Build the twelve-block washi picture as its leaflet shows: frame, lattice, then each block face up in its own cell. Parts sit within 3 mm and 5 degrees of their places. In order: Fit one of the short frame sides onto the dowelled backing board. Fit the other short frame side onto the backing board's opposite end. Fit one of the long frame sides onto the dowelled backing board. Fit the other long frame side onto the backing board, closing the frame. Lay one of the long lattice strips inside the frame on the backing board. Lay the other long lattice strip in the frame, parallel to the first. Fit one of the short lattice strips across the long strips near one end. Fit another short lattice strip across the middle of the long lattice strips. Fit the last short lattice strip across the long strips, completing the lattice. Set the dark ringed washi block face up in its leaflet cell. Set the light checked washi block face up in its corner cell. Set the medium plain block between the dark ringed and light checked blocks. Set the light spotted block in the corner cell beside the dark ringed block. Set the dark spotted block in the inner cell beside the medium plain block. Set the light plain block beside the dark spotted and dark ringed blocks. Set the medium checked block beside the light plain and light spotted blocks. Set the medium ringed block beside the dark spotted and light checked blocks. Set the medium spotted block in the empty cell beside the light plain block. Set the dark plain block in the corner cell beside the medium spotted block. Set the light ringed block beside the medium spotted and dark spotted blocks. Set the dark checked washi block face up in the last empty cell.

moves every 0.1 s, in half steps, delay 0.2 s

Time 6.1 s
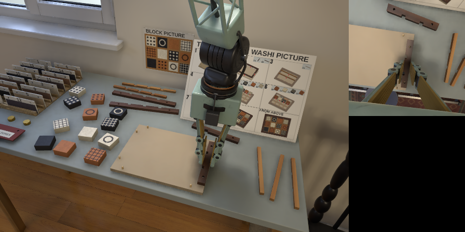C538 R527644387500600500595500470021e486461336

hold
R500500500
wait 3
R500500500500500500510
R500500500500500500508
hold
hold
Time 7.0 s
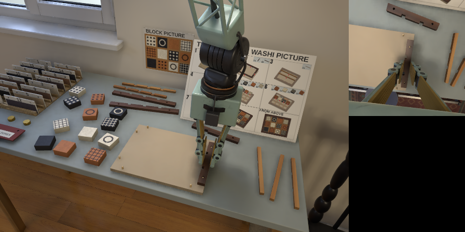C538 R527644387500600500595500470021e486462336

R500494500
R500480500
R501466503501504498500
R504456509500512500500
R507458521500526500510
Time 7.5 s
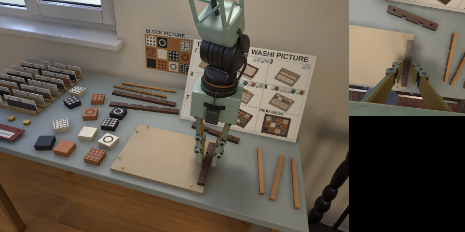C538 R527642387500600500595500470029e486460335

R511472535500544500500
R513488545500558500500
R517498551499566502500
R516500553500570500500
R517500556501572498500
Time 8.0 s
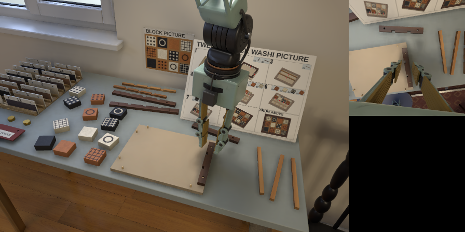C538 R529634395500600500579500439039e483458335

R516502553501572498500
R518500554501572498500
R518500554503570499500
R518502554503570499500
R517502551503570499500
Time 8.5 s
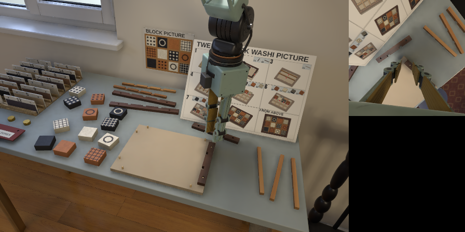C538 R534634409500600499526499403039e484466341

R516502553503570499500
R515504550503564499500
R514512543501556498500
R511524532501542498500
R506530519504524497500
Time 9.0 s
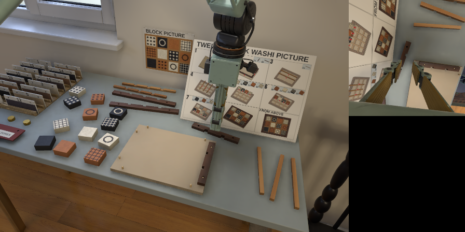C538 R538634422499600499466499406039e486474348

R503530508504510497500
hold
hold
R501498498
hold
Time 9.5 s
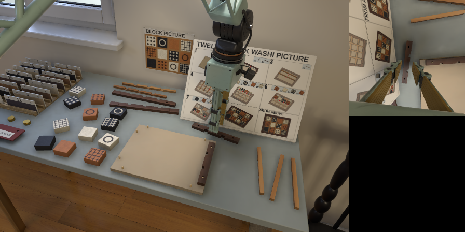C538 R539640426500600499451499413039e487481351

R500508500
R500520500
R500532500500498500500
R500534500
R500526500
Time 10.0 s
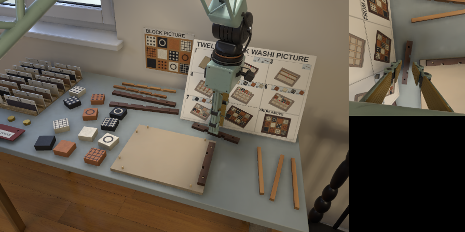C538 R539643426500600500451500413039e487481352

R499516502
R500508500500500500461
R500502500
hold
hold
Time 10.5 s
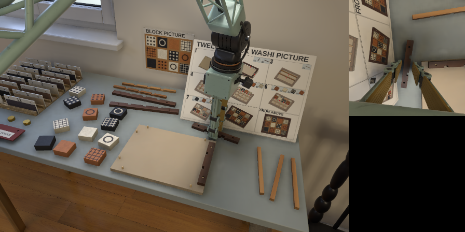C538 R539648426500600500452500412039e488485353

hold
hold
R500494500
R500480500
R498464499
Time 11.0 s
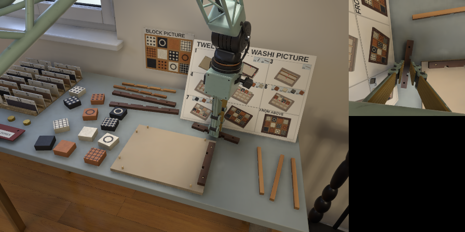C538 R539648426500600500452500412021e488485353

R494452499500496500500
R480452495500486500500
R456462489499470502500
R431474485499454502500
R413490481497442501500
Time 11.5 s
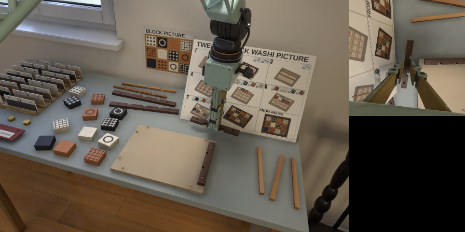C538 R536638425500600501458501409021e486478351

R403496478497436501500
R402498477497434501500
R402500477496434503500
R402500477498434504500
R403500475498434504500
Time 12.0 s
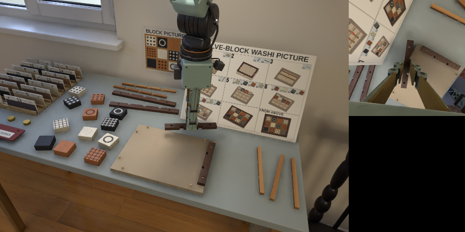C538 R513636420502600501511501401021e473466349

R402498477498434504500
R402500477496434503500
R402500477496434503500
R404500476498436504500
R410500479498440504500
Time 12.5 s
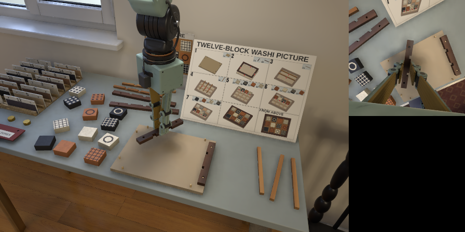C538 R490636414501600501560500420021e459457348

R418504481498446504500
R432508484496454503500
R452514489498466504500
R471520495498482504500
R488522496499492502500
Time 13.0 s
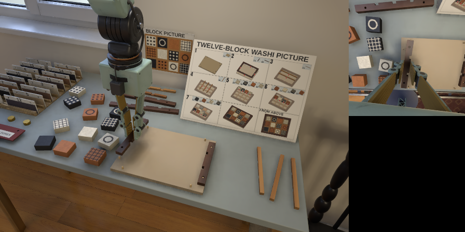C538 R467637408501600500593499464021e446452349

hold
R500504500
hold
hold
hold
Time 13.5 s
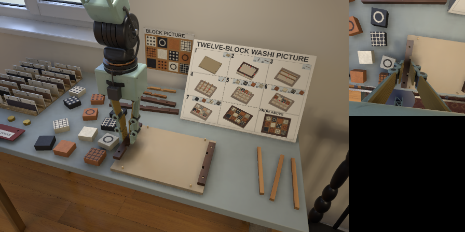C538 R464640407500600500595500470021e445454351

R500502500
R498506499
R498510499
R500510500
R500510500
R500508500
R500510500
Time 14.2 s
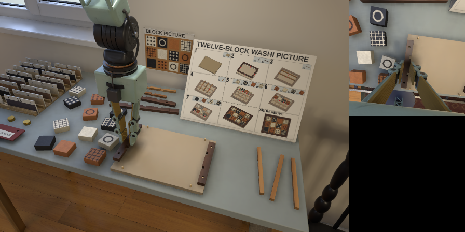C538 R464642407500600500595500470021e445455352

R500510500
R500510500
R500508500
hold
hold
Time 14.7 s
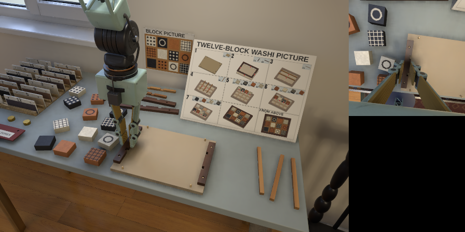C538 R464644407500600500595500470021e446456353

R500500500500500500500
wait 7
R500500500500500500510
R500500500500500500508
hold
hold
hold
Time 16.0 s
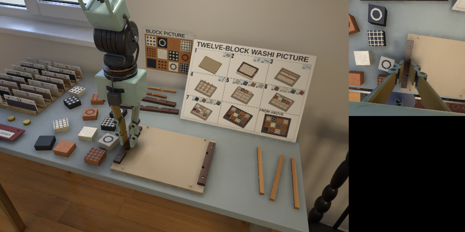C538 R464644407500600500595500470024e446456353

R500490500
R501476503
R502460510500494500500
R503454521500488500509
R503462547499472502500
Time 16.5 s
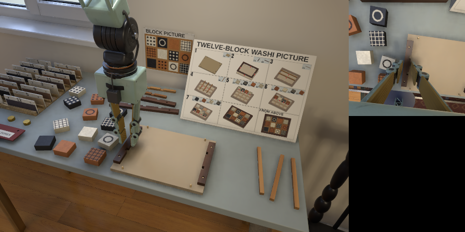C538 R464641407500600500595500470029e445455352

R506478572499456502500
R509492597499442502500
R509498606500436500500
R509500610501436498500
R510504608503436499500
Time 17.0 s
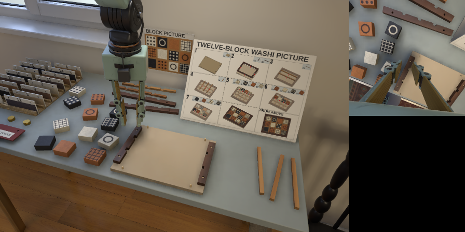C538 R466634424499600499600501505038e444456353

R510504608504436500500
R510502608504434500500
R509502610504434500500
R510504608504436500500
R509506606504438500500
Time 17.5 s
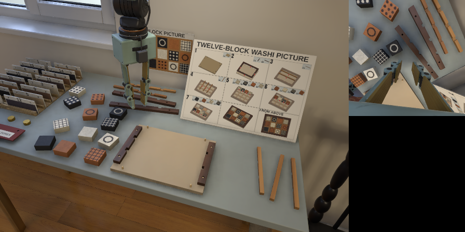C538 R468634449499600498584502555038e444471366

R509506601507440499500
R508514587507448499500
R508524569505458498500
R504532545504474500500
R503532521504488500500
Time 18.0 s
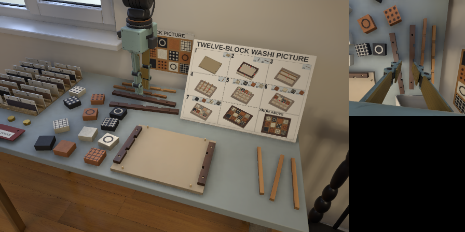C538 R470635476499600498540502592038e444491377

R501520507
hold
hold
hold
R498516499
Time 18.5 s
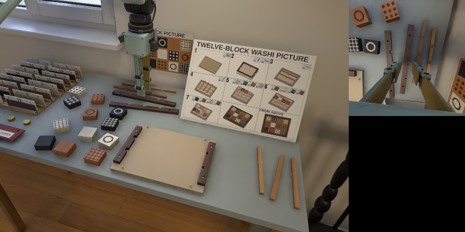C538 R470640481500600499532501595038e444499381

R496530496
R496538496501498498500
R496530498
R498518499
R500510500500500500462
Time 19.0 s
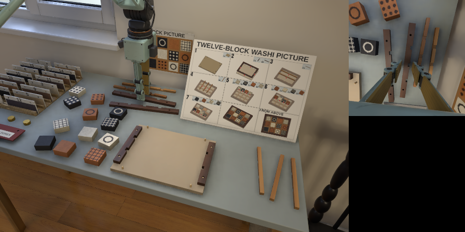C538 R470645480500600500532500595038e444501382

R500502500
hold
hold
hold
hold
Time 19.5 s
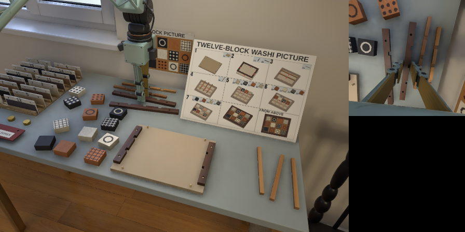C538 R469648480500600500531500595022e444502382

R500496500
R500482500
R500464500
R500442496500504500500
R499430488499512502500
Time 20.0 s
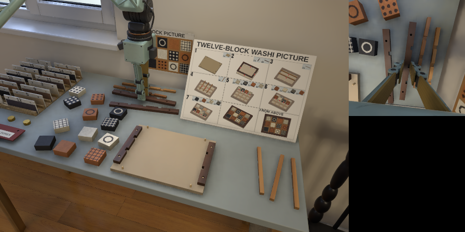C538 R469647480500600500531500595021e444501382

R499434475499530502500
R498452459497546501500
R499476448497560501500
R498490441497566501500
R499498439497568501500
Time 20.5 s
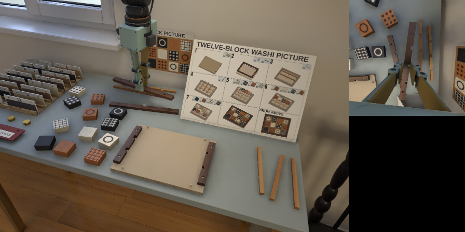C538 R469631474500600501554499584021e443488376

R499500439497568501500
R499498439497568501500
R500500437497568501500
R503500441497570501500
R507498443497570501500
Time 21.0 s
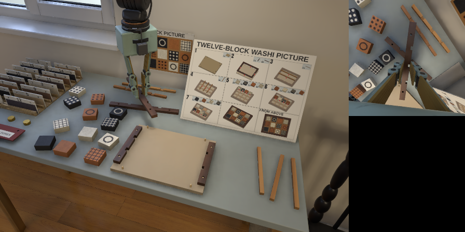C538 R469631458500600501593499537021e443475368

R513498448497568501500
R517498448497568501500
R522500453497570501500
R525500454497570501500
R531500457497568501500
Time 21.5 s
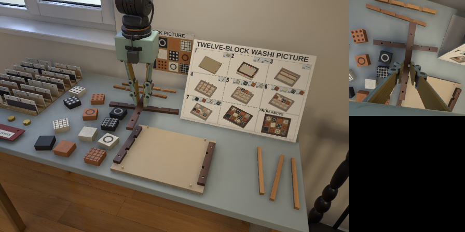C538 R472631444500600501597500475021e445466361

R536500460497568501500
R543498464497568501500
R545500464498570499500
R548500466498570499500
R552498468498568499500
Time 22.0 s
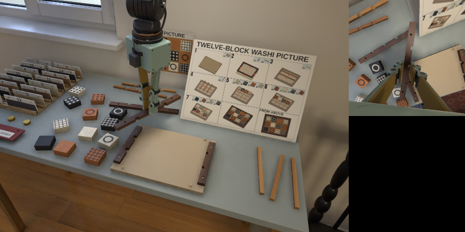C538 R481631434500600500564500423021e451462356

R553498471500568500500
R553502471500568500500
R551504470499566497500
R548508471498562499500
R539524475498552499500
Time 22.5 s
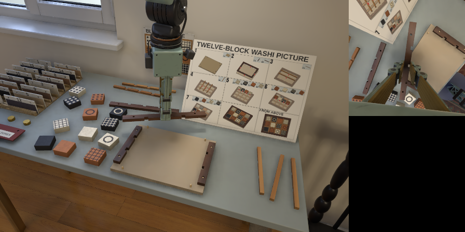C538 R493631427499600500512500401021e460461352

R531538482498540499500
R518544491499524497500
R507536495
R501520498
hold
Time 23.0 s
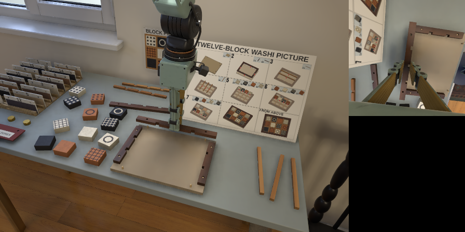C538 R503638421499600499469499405021e467465352

hold
hold
hold
R500502500
hold
R502506501
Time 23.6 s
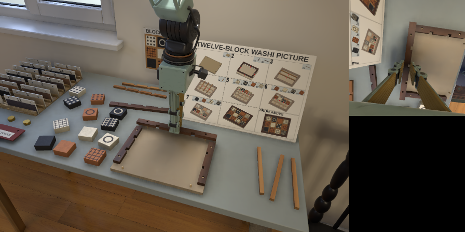C538 R503640421500600500470500405021e467466353

R503508499
R500510500
R498510499
R500508500
R502510501
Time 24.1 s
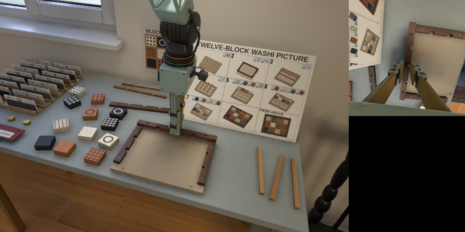C538 R503642421500600499470499405021e468468353

R500510500
R500512500
R500510500
hold
hold
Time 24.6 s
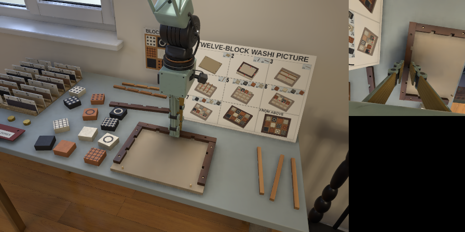C538 R503644421500600499470499405021e468469354

R500500500
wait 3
R500500500500500500510
R500500500500500500508
hold
hold
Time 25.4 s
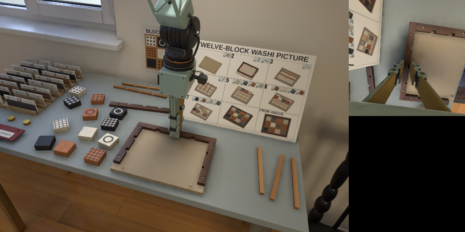C538 R503644421500600500470500405021e468469354

R500496500
R502482501
R497468505
R487458518
R471460539500498500510
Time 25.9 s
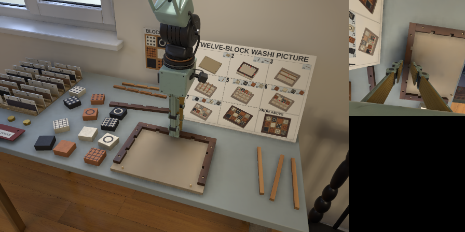C538 R503643421500600500470500405029e468468354

R451470567500494500500
R433482589500490500500
R424494601500490500500
R423500604500490500500
R423506604500490500500
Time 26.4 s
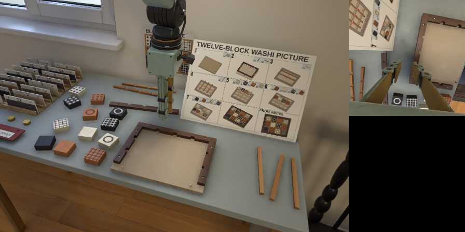C538 R492634436500600500474500403039e460467357

R426510597502490501500
R437516580504492502500
R456524561
R475530537504498500500
R489524517504498500500
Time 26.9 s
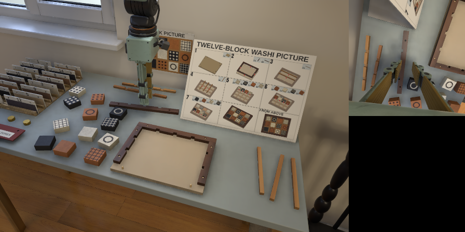C538 R473636459500600498482498402039e447479370

R496514503
R500504500
hold
hold
R503518499
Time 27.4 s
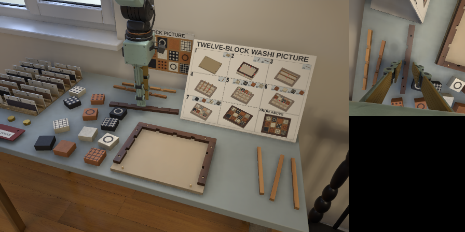C538 R471640463500600500483500402039e445484373

R504530500
R504538500
R500530500
R500520500
R500512500500500500461
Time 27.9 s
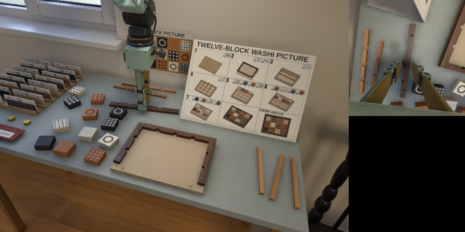C538 R472646463500600500483500402039e446487374

hold
hold
hold
hold
hold
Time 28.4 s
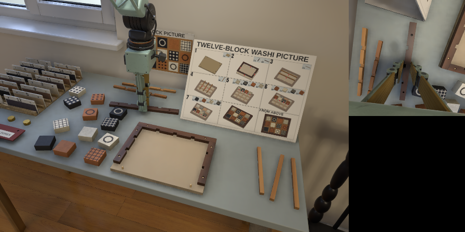C538 R472648463500600500483500402022e447488375

R500496500
R499484502
R500468500
R501454489
R505452473500502500500
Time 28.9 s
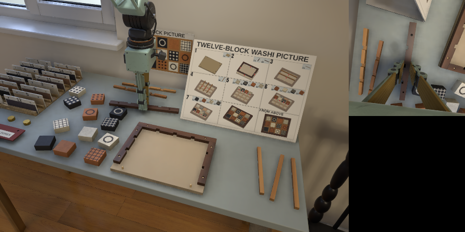C538 R472646463500600500483500402021e446488375

R509460442
R516472412499504502500
R520486385497506501500
R523492370496506503500
R523496366495506502500
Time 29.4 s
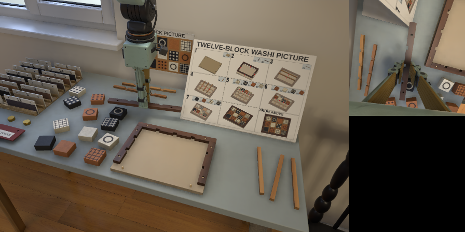C538 R474637452501600501481501402021e447474366

R525498367495506502500
R524500369495506502500
R525500367493506501500
R523498366
R522500368494506499500
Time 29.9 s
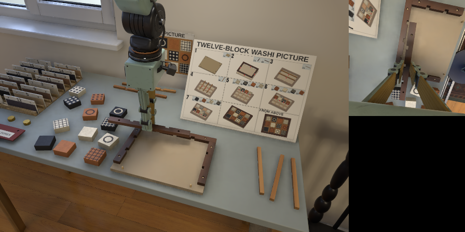C538 R481636415500600503475502403021e453457351

R522504372496506500500
R520504380496506500500
R517508399495504502500
R513512421
R509520451
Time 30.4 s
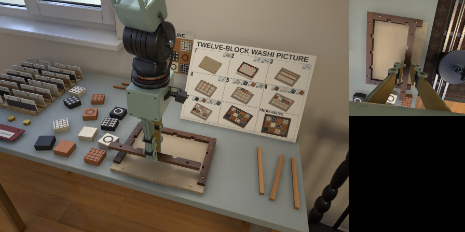C538 R486636383500600503470502404021e461446336

R504522475496502500500
hold
R500506500
hold
hold
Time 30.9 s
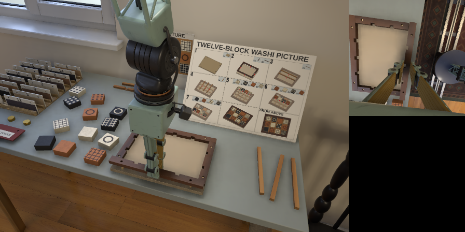C538 R488640373499600500469500405021e465446334

hold
R503502499
R504504497500498500500
R504508497
R501508498
R500510500
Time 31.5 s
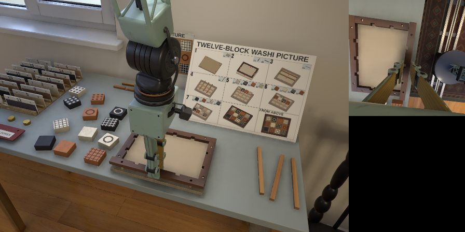C538 R488641373500600500470500405021e466447334

R500510500
R500510500
R502510501
R500510500
R500510500
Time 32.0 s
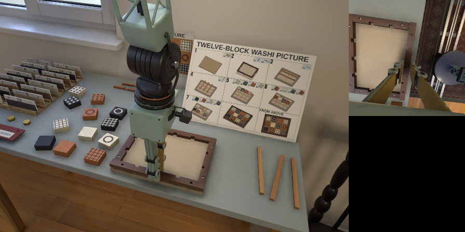C538 R488643373500600500470500405021e466449336

hold
hold
R500504500500500500510
R500504500500500500508
hold
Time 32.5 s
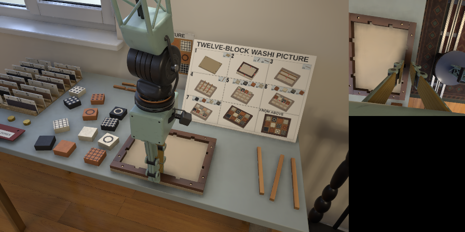C538 R488644373500600500470500405021e467450337

hold
R500498500
R500482500
R499468502
R496456516
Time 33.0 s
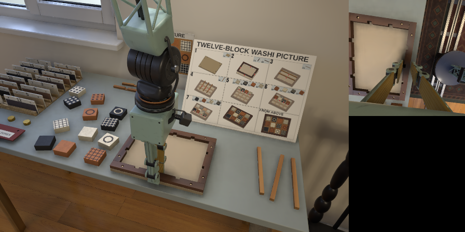C538 R488644373500600500470500405029e467450337

R494458539
R486468576
R481480605498502499500
R479492626
R475496633
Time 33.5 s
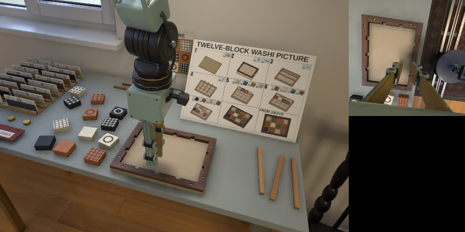C538 R486635384500600500470500405029e462445335

R476500636
R473502637504502500500
R474502635
R476502636
R476504636
